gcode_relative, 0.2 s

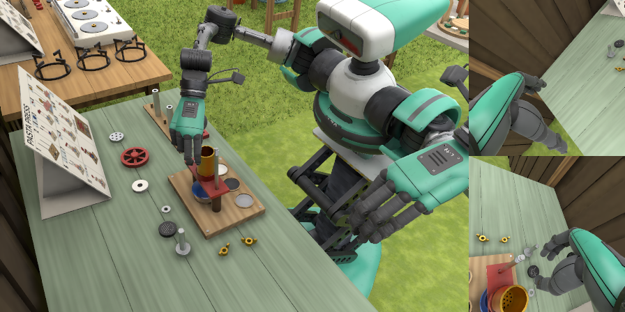R 556 -48 999, 0 0 -100, 62 78 0, 34, tips 15 22 125, 24 70 126, 6 71 126, -10 41 66, -21 39 60. L 459 398 1185, 0 0 -100, -95 30 0, 96, tips 15 12 123, 21 -106 124, 4 -106 125, -13 -107 122, -28 -104 102. Base. Camera 836 561 1592, -40 -63 -67, -86 51 3

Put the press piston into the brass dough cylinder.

T1 G91 G1 X31.0 Y29.1 Z-20.6 A-0.1 B0.0 C5.2 S30.0
T1 M100 (thumb) 0.1 3.1 -1.0
T1 M100 (index) 0.0 -0.6 -1.0
T1 M100 (middle) 0.0 0.7 -1.0
